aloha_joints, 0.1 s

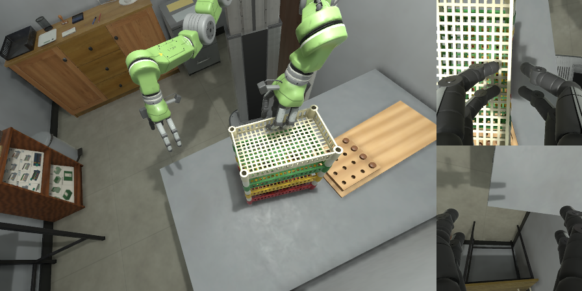R joints 34 -26 88 48 143 114 78, 469 -455 232, 25 -16 -96, 85 51 13, 126, tips 18 -74 147, 18 74 147, -18 74 147, -18 -74 147. L joints -23 12 78 21 60 -123 73, 557 -86 304, 5 -35 -94, -100 -6 -3, 26, tips 18 21 146, 18 -21 146, -18 -20 147, -18 21 146. Torso joints 812. Base. Camera 903 -206 807, -51 -9 -86, 13 97 -18
[-0.401, 0.207, 1.359, 0.359, 1.049, -2.142, 1.277, 0.21, 0.018, 0.021, 0.146, 0.018, -0.021, 0.146, -0.018, -0.020, 0.147, -0.018, 0.021, 0.146, 0.589, -0.459, 1.545, 0.841, 2.490, 1.991, 1.369, 1.00, 0.018, -0.074, 0.147, 0.018, 0.074, 0.147, -0.018, 0.074, 0.147, -0.018, -0.074, 0.147, 0.812, 0.000, 0.000, 0.000]

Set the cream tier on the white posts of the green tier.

[-0.402, 0.212, 1.370, 0.352, 1.056, -2.153, 1.287, 0.21, 0.018, 0.021, 0.146, 0.018, -0.022, 0.146, -0.018, -0.021, 0.146, -0.018, 0.021, 0.146, 0.589, -0.459, 1.545, 0.842, 2.490, 1.991, 1.369, 1.00, 0.018, -0.074, 0.147, 0.018, 0.074, 0.147, -0.018, 0.074, 0.147, -0.018, -0.074, 0.147, 0.812, 0.000, 0.000, 0.000]
